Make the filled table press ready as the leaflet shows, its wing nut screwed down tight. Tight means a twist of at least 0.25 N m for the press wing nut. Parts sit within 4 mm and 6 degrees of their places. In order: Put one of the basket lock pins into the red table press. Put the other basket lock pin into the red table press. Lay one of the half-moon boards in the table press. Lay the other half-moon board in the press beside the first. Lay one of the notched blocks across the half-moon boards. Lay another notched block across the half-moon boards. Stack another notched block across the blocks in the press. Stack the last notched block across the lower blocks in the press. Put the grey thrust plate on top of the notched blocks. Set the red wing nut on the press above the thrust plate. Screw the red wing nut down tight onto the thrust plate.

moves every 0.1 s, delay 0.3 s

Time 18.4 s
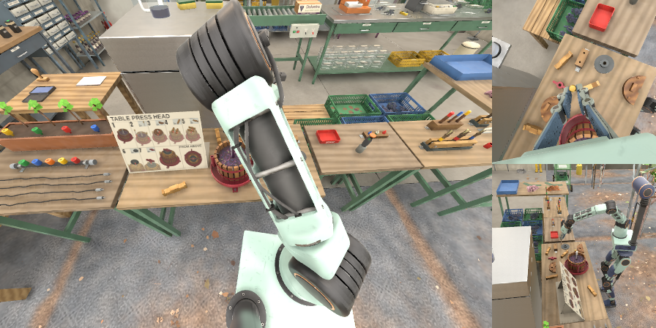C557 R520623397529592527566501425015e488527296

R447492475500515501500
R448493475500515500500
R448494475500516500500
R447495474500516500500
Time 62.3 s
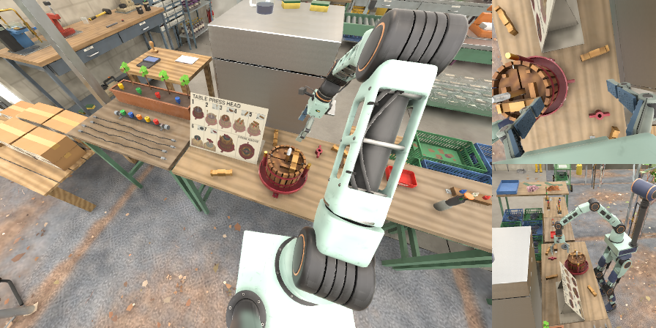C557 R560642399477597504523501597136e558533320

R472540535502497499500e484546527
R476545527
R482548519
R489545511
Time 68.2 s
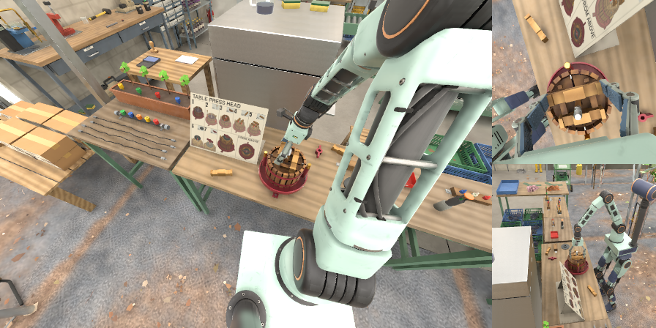C557 R537642361479597508533500595113e546510295

hold
R499501500
R499503500499501500500
R499505500
R500506500
R500506500
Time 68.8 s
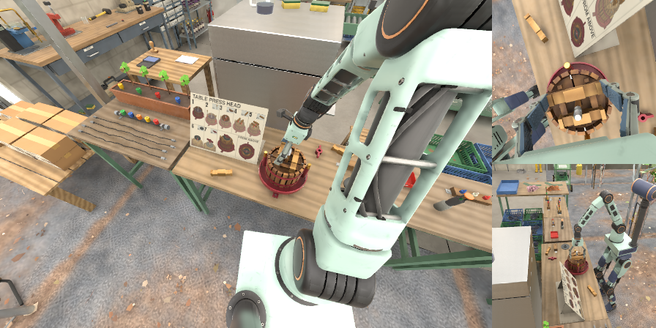C557 R536642361479597508533500594113e546510296

R500506500
R500505500
R500505500
R500506500e497502504
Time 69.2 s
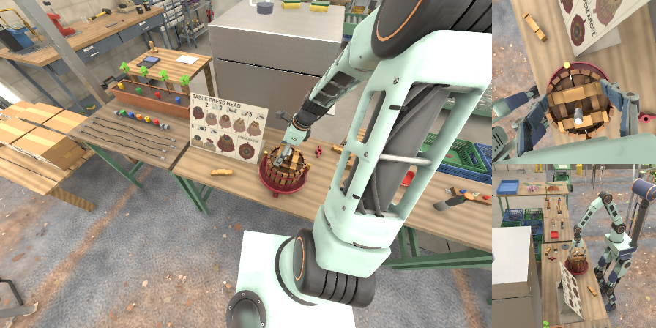C557 R536644361479597507534500594113e546511297

R500506500
R500505499
hold
hold
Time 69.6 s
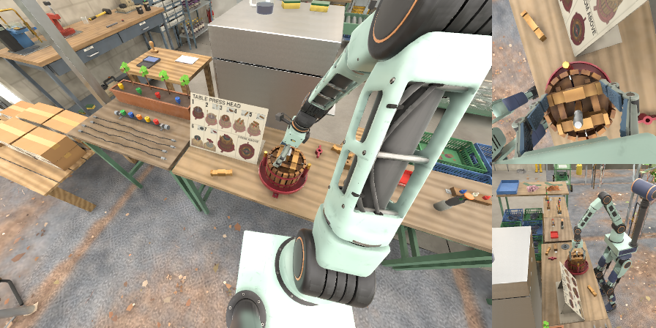C557 R536647361479597507534500594113e545512299

R500501500
hold
R500501500499500500515
hold
hold
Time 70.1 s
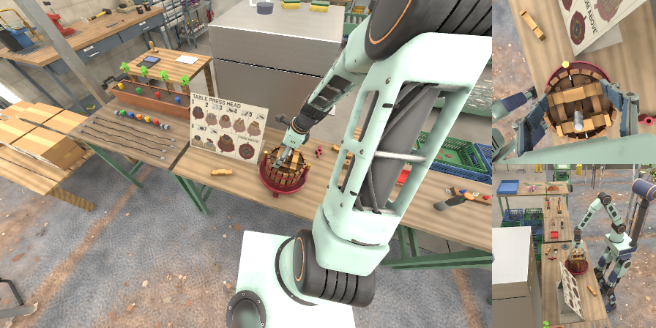C557 R536648361479597508534500594113e546512299

hold
R500499500
R500497500
R501489501501501500500
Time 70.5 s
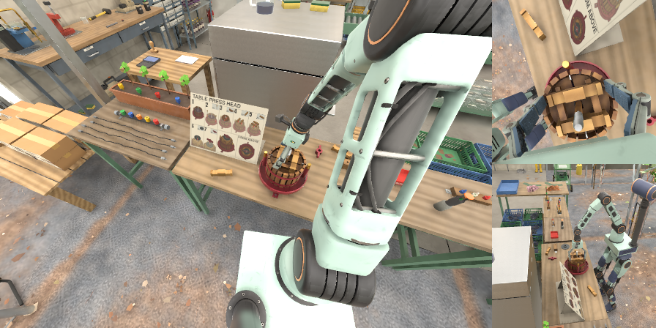C557 R536648360479597507534501594128e546513300

R503477502501503500500
R509467504500509500500
R518459509500517501500
R530458513501523502503
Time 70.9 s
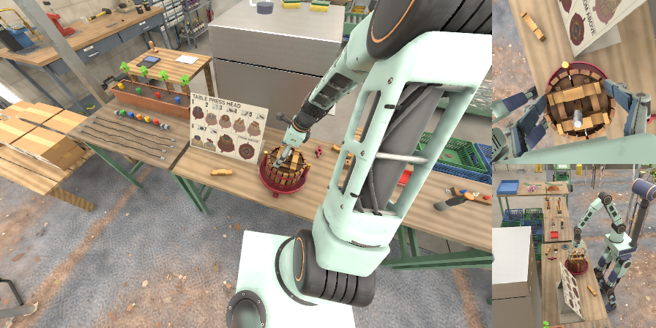C557 R537643361479597508535500593128e545510296

R543467514502527503500
R551481515502528503503
R555495517502529502500
R557507518502529501500
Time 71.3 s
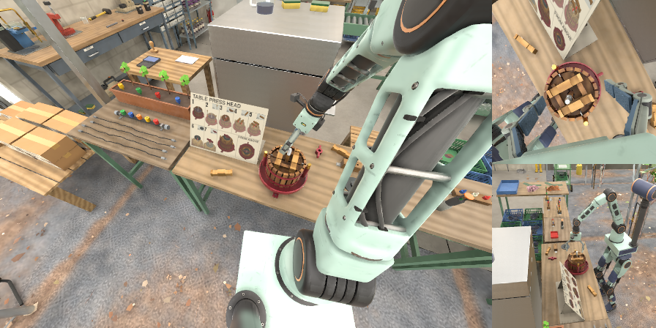C557 R549626366480597516563500577131e545506287

R556516518502528501500
R557521519503529501500
R555525518503529500500
R554529518503530499504
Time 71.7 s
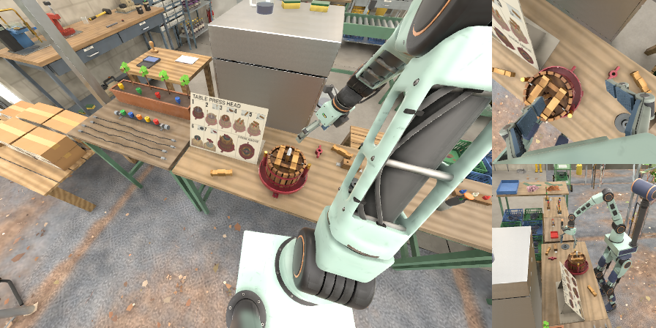C557 R573628374486596526590501544133e551509293

R552531517504529499500
R551534517504529499500e511526530
R549535516504528499500
R546537516503528498500
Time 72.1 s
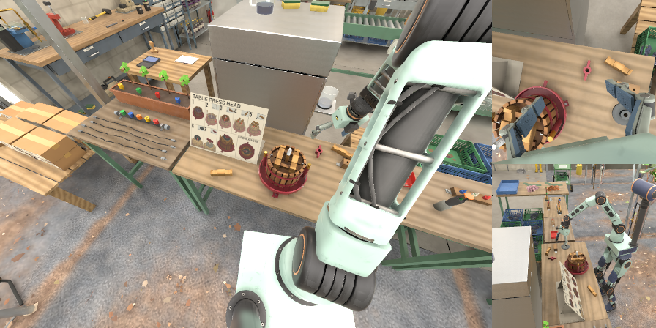C557 R594638381497595532600501506136e556515301

R545538514503528497500
R542540514503527497500
R540541513503524498500
R535541512502519498500
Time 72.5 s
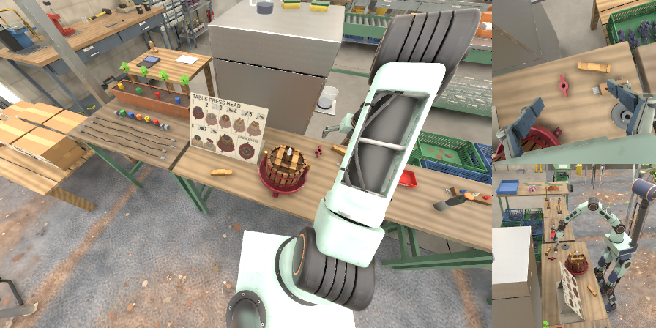C557 R617655389514593534591501459137e562532318

R528538510501510498500
R519530508501504499500
R511518504501501499500
R503507502
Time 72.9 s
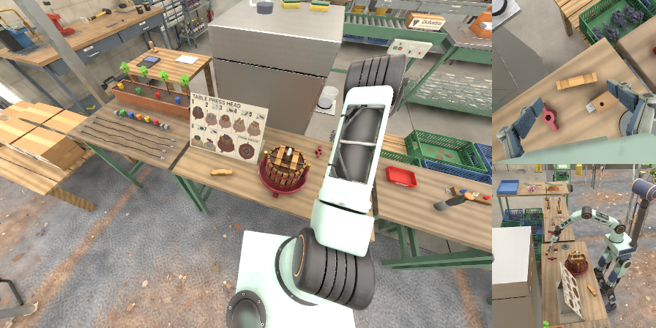C557 R632672394525592530577500436137e565551329

R500502501
hold
hold
hold
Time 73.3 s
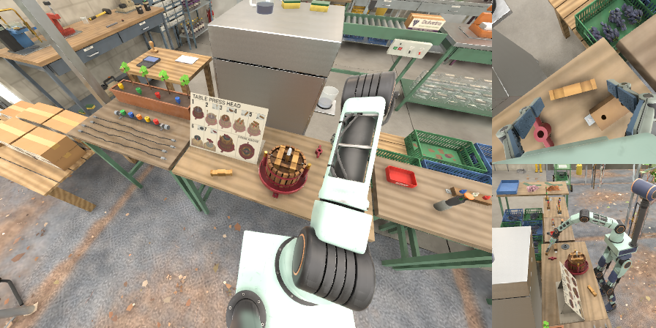C557 R635677396526592531576500435137e567556331

R500503501
R500508503
R501515505
R501518506
R501516504
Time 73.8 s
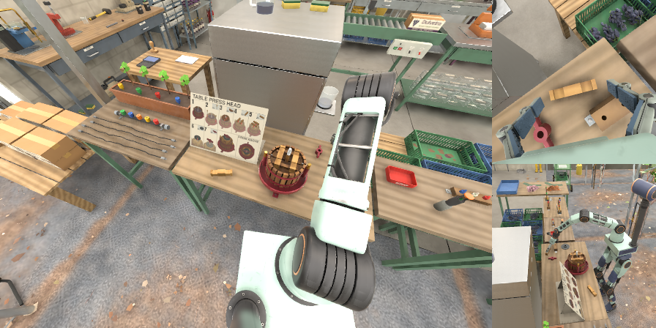C557 R635678396526591531576500435137e568557331

R501509503
R501504501
hold
hold
